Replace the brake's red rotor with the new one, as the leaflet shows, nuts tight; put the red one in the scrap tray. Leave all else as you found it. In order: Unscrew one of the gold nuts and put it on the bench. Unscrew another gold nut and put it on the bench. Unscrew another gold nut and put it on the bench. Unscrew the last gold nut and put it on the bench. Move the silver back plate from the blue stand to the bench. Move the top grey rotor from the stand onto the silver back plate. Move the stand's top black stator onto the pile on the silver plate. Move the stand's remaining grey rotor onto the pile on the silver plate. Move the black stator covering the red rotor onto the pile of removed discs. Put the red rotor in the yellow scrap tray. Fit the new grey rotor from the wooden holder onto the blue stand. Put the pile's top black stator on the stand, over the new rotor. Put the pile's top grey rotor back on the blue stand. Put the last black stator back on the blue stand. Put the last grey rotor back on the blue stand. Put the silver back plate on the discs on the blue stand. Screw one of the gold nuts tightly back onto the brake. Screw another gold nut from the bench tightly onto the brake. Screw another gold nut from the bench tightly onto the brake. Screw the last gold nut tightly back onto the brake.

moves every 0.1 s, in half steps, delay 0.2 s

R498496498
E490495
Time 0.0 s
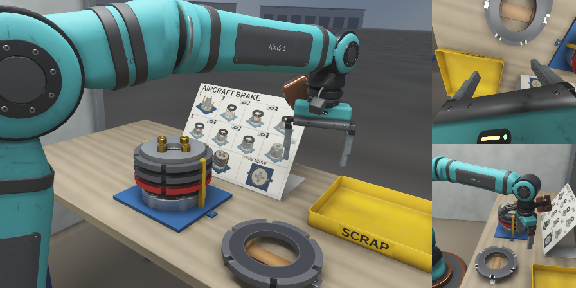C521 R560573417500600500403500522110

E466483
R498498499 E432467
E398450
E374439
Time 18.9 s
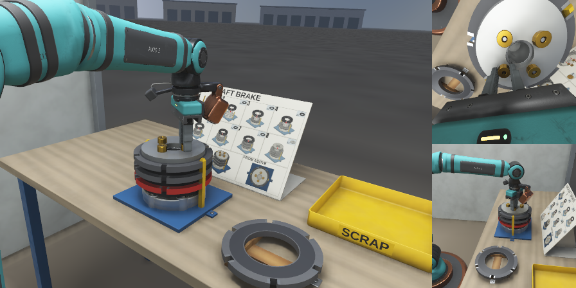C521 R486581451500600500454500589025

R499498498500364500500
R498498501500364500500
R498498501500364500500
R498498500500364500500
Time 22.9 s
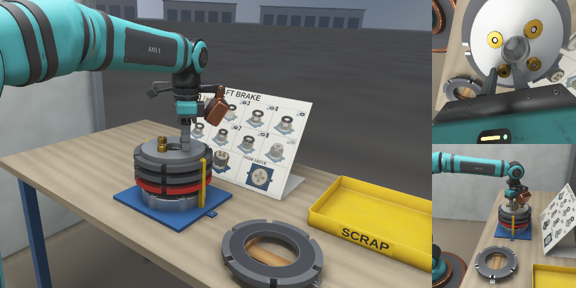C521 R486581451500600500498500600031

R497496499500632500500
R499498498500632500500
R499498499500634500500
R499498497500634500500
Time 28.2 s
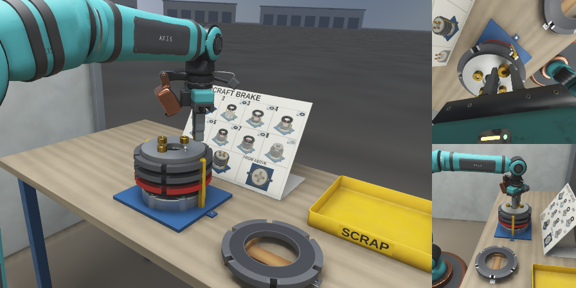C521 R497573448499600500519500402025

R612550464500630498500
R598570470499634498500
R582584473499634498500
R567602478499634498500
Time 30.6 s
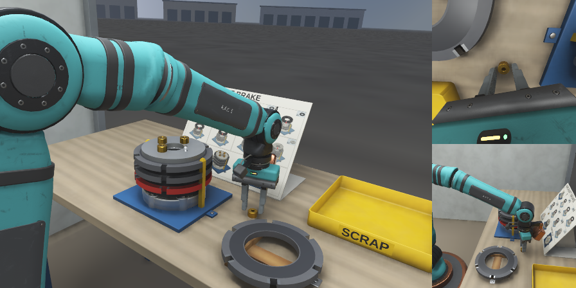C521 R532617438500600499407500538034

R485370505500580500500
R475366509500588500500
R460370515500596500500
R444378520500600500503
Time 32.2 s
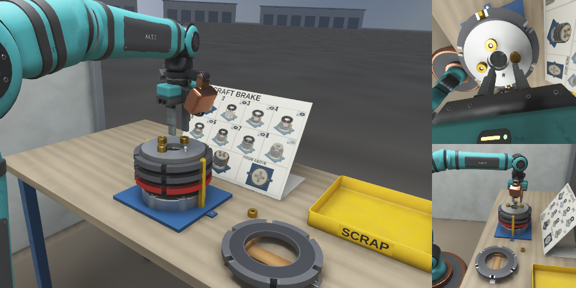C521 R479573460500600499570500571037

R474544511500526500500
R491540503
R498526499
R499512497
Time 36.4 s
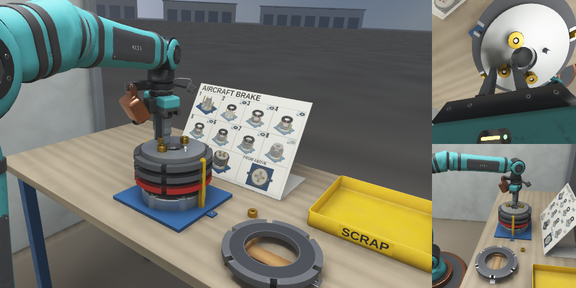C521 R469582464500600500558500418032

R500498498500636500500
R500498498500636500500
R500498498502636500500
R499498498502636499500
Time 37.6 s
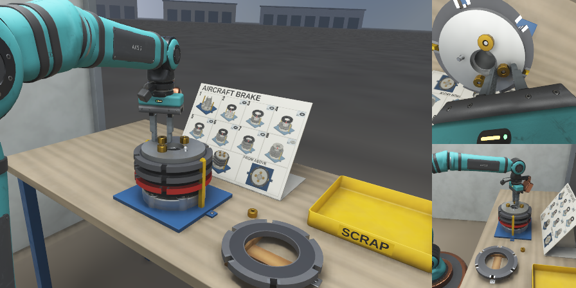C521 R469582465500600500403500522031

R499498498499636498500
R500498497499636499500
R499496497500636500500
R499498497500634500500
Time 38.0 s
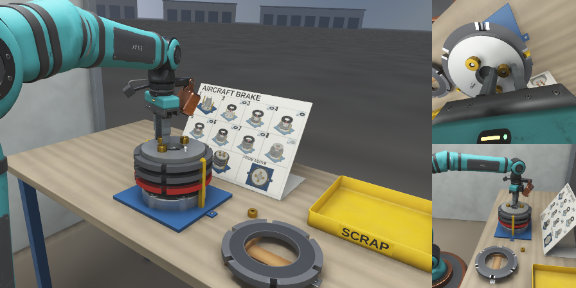C521 R469582465500600500450500587031

R498498498500634500500
R498498498500634500500
R500498500500622500500
R499496498500582500500
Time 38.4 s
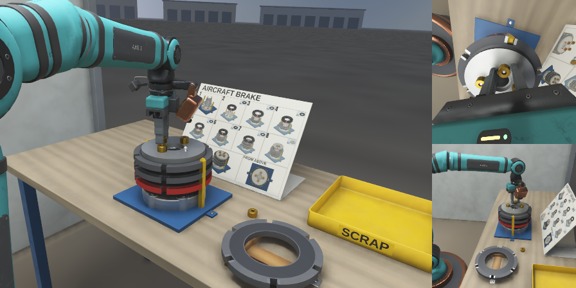C521 R469582464500600500528500596031

hold
R499498499500510500500
hold
hold
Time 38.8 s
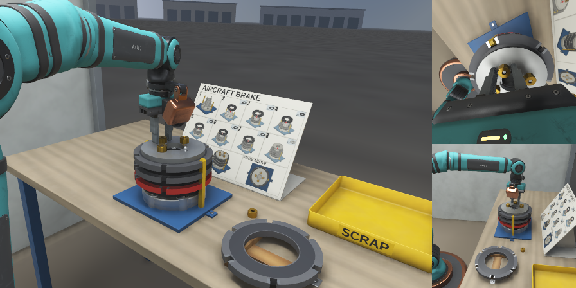C521 R469582464500600500575500566031

R500498497500454500469
R500498497500410500500
R500496497500374500500
R500496497500366500500
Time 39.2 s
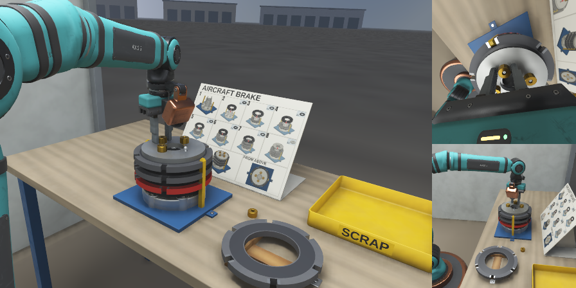C521 R469582465500600500572500569030

R499496498500364500500
R500496498500364500500
R500496500500364500500
R500496500500364500500
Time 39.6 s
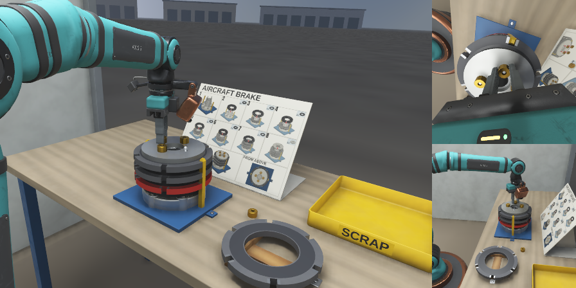C521 R469582464500600500503500600023

R500496500500364500500
R500496500500364500500
R500496500500364500500
R500496500500364500500
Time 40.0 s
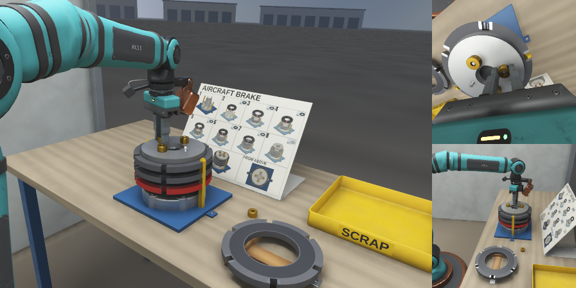C521 R469582464500600500429500571023

R498496501500364500500
R498496502500364500500
R498496502500364500500
R498496501500364500500
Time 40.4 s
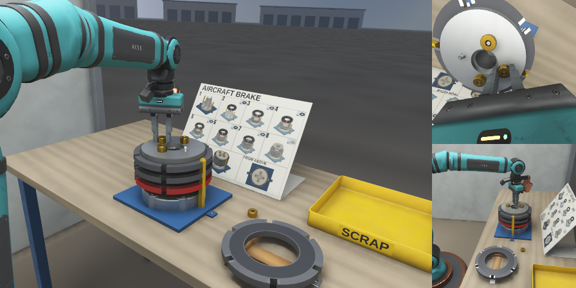C521 R469582464500600500400500497023

R497496501500364500500
R497496500500364500500
R496496501500364500500
R496496500500364500500
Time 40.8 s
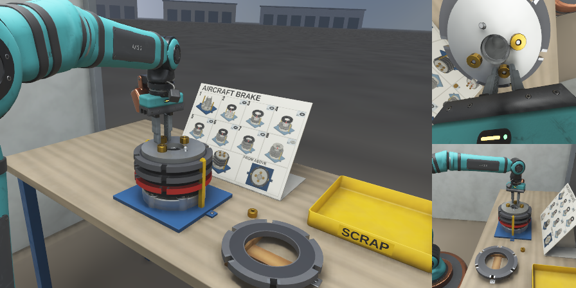C521 R470582464500600500434500425023

R496496499500364500500
R496496500500366500500
R496496500500370500500
R496498499500406500500
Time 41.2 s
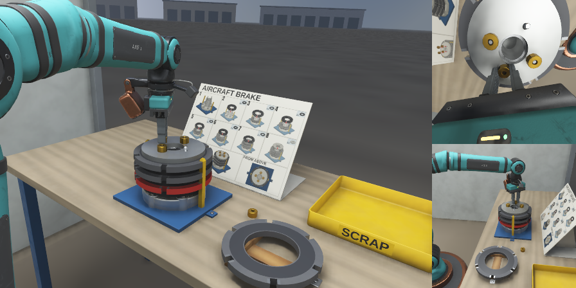C521 R470582464500600500509500400023

R496498498500454500510
R497498498500524500508
R496498499500582500500
R496498499500620500500
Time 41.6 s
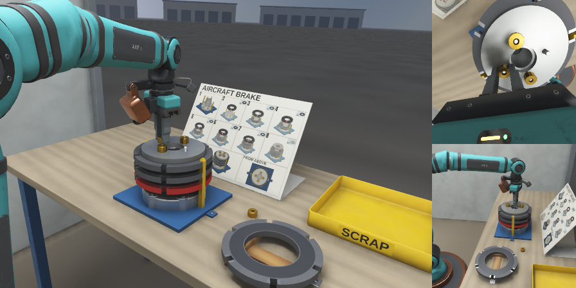C521 R470581465500600500565500424023

R497498498500636500500
R499498497500638500500
R500496498502636500500
R500496498502636500500
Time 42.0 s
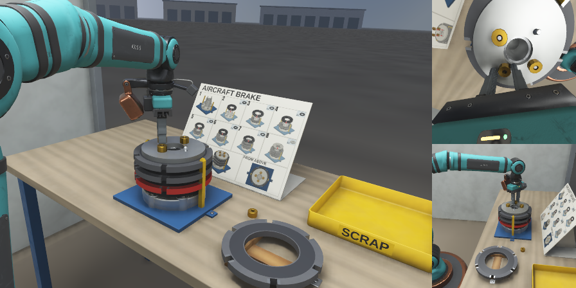C521 R469582465500600500512500401031

R499498498502636499500
R499498498500636500500
R499498498500636500500
R500498497502636501500
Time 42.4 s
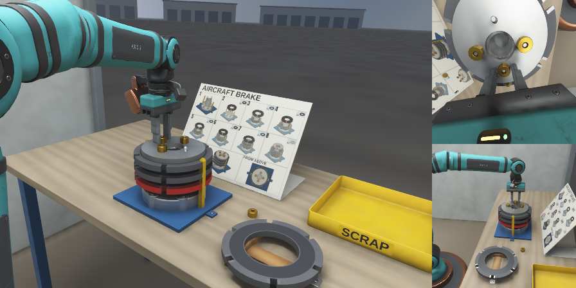C521 R469581465500600500436500423031

R499498497502636501500
R501498498500634500500
R500498498500634500500
R500498498500636498500
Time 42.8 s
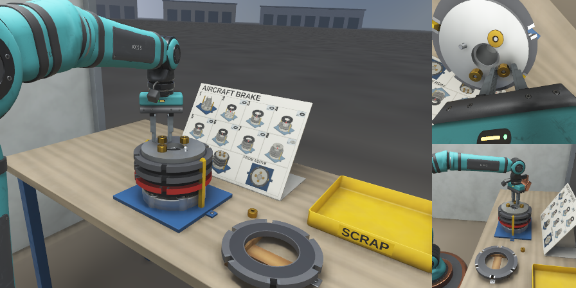C521 R469581464500600500400500495031

R499496498499636498500
R499496498500636500500
R499498499500634500500
R500498497500636500500
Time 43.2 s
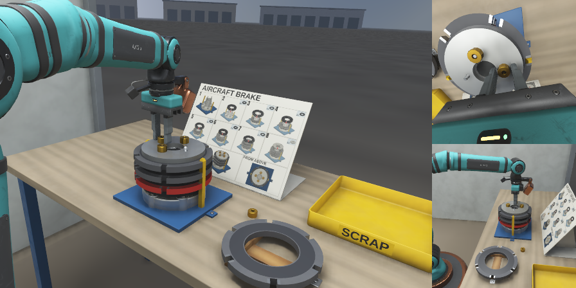C521 R469581464500600500428500569031

R499498497500636500500
R498498498500636500500
R498498498500636500500
R500498498500632498500
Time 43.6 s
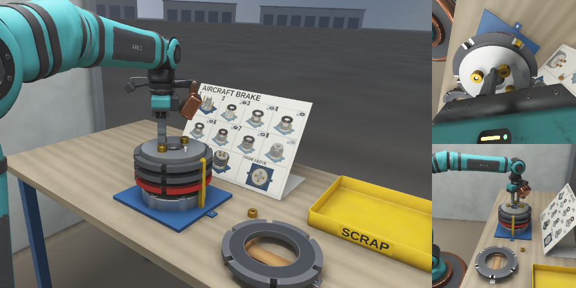C521 R469581464500600500501500600031

R500498500499598498500
R500498500500552500469
R499498499500482500500
R500498497500422500500
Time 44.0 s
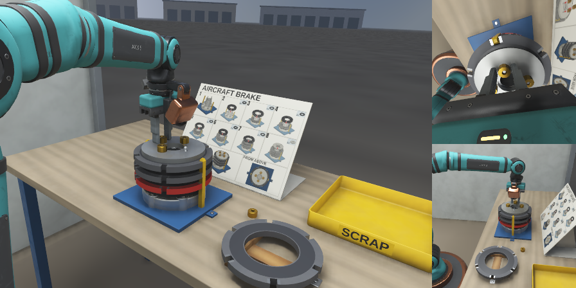C521 R469581464500600500570500571031

R500498497500382500500
R499498498500366500500
R499498498500364500500
R499498498500364500500
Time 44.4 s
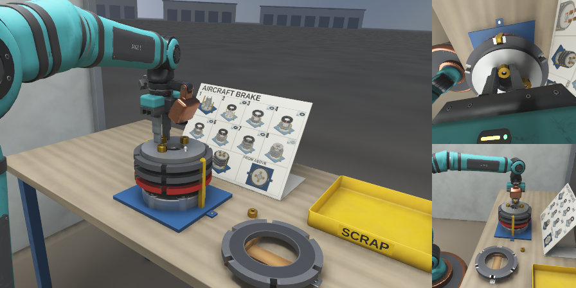C521 R469581464500600500555500584024

R500498500500364500500
R500498500500364500500
R500498500500364500500
R500496500500364500500
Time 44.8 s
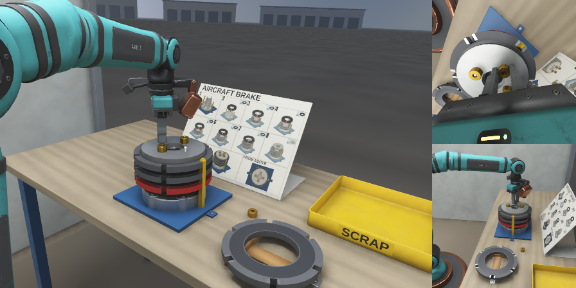C521 R469581464500600500467500594024

R500496500500364500500
R500496500500364500500
R498496501502366499500
R498496500502366500500
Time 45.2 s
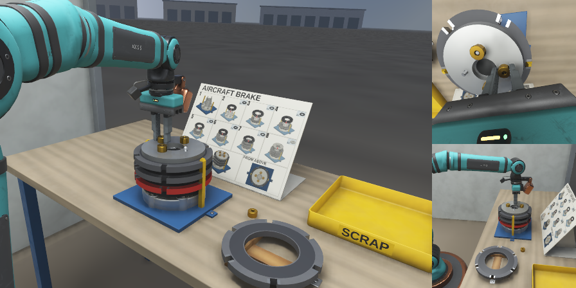C521 R469581464500600499409500540024

R498496500502364500500
R498496500500364500500
R498498499500364500500
R498498499499364502500
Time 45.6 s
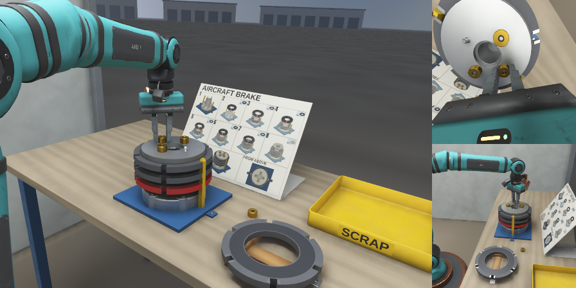C521 R469581464501600500408501462023

R499498499499364501500
R499498498500364500500
R497498499500364500500
R498496500500364500500
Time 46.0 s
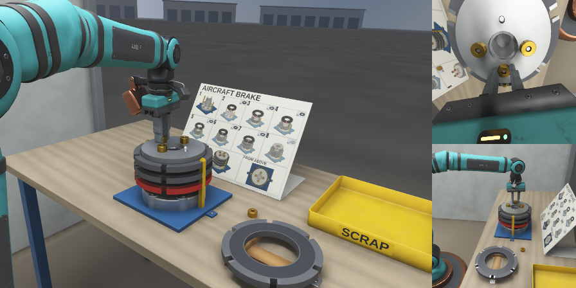C521 R469581464500600500465500406023

R498496500498366500500
R498498499500398500500
R498498499500442500500
hold
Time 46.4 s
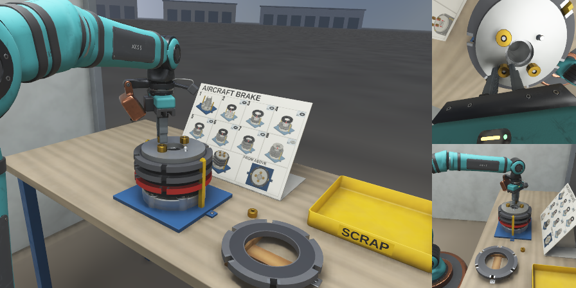C521 R469581464500600500544500410023

R498498499500496500500
hold
R498498499500502500510
R498498499500532500508
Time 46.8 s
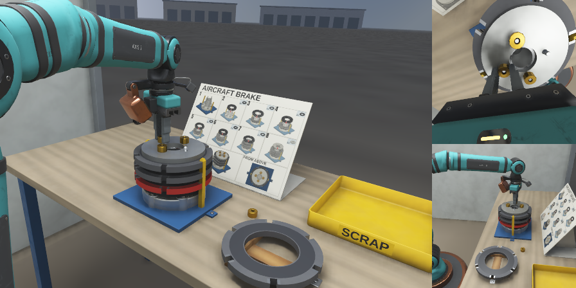C521 R469581464500600500566500425023

R498498499500576500500
R498496499500614500500
R498496499500630500500
R499498497500634500500
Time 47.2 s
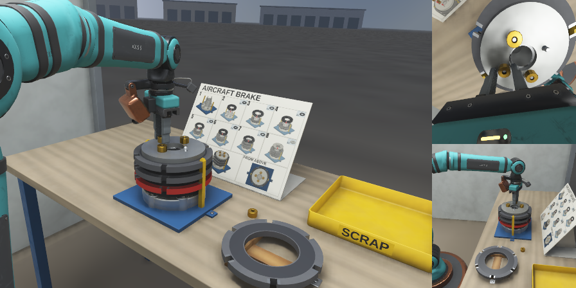C521 R469581464500600500553500415031

R500498498500634500500
R500498498500634500500
R500498498500634500500
R499498498500634500500
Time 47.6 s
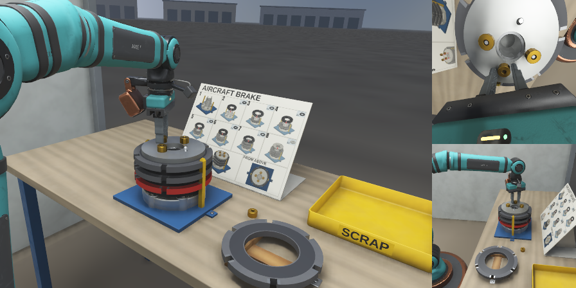C521 R469581464500600500477500403031

R499498498502634499500
R500496497501634499500
R499498497501634498500
R501498498500634500500
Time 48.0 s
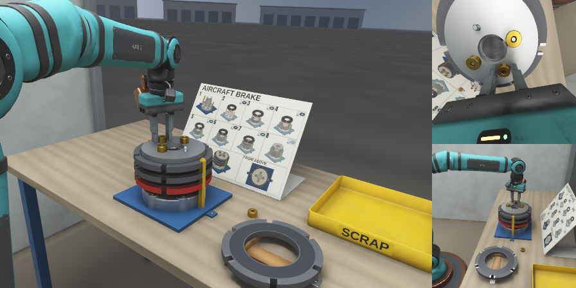C521 R469581465500600500414500450031

R500498498500634500500
R500498498500634500500
R499496498500634500500
R499498498502632499500
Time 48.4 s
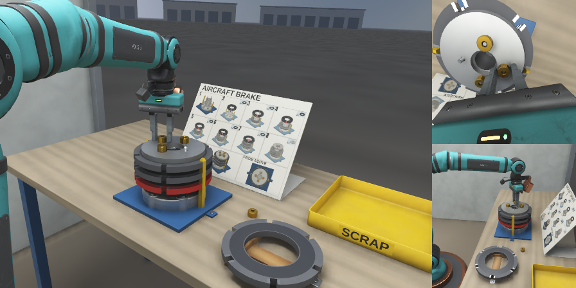C521 R469581465500600500404500528031

R499498498502632499500
R498498499500634500500
R498498499500634500500
R498498499500634500500
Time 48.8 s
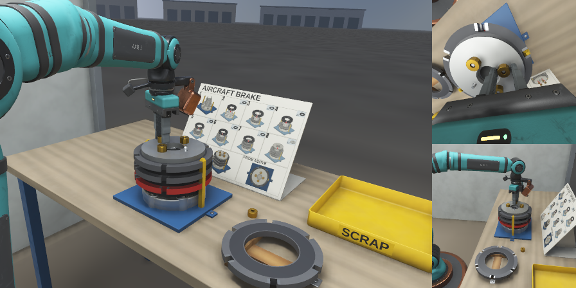C521 R469581464500600500453500588031

R498498498500634500500
R500496498500634500500
R499498498500634500500
R501498497500634500500
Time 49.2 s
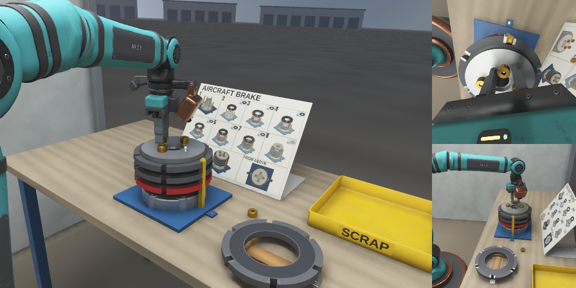C521 R469581465500600500531500595031

R499498498500634500500
R500496497499634502500
R498498499499612502500
R500498498500570500500
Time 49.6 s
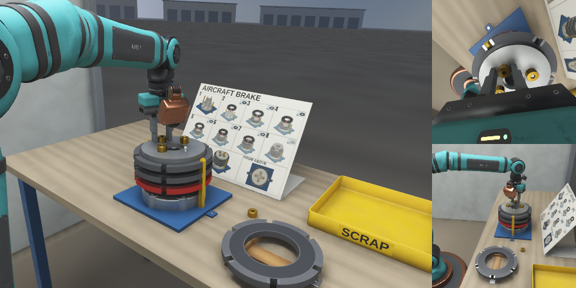C521 R469581464500600500590500543031

R500498498500510500469
R500496498500444500500
R500496498500398500500
R498496498500372500500
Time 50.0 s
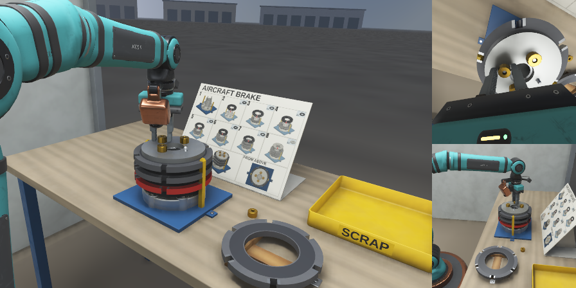C521 R469581464500600500600500496028

R498496498500366500500
R498496499500364500500
R498496499500364500500
R499496499500364500500
